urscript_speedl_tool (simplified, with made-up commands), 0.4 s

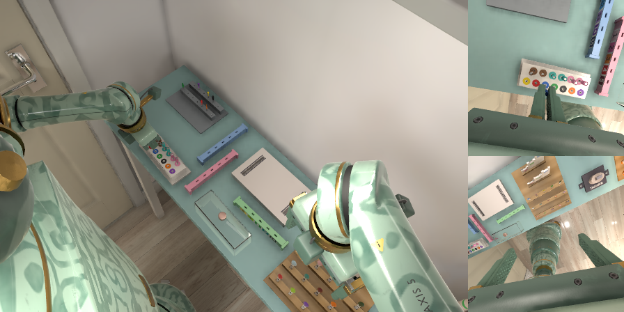R 127 565 156, 0 100 0, 48 0 -88, 110. L -210 855 534, 16 98 13, 64 -1 -77, 5. Base. Camera 932, 1 87 50, 100 -1 0

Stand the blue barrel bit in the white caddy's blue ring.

right: speedl(in_tool([0.000, 0.000, 0.000, 0.00, 0.00, 0.00]), a=5)
right: rq_move(0)
left: speedl(in_tool([-0.011, 0.000, 0.046, 0.00, 0.00, 0.00]), a=5)
left: rq_move(244)
set_base([0.000, 0.000, 0.000])
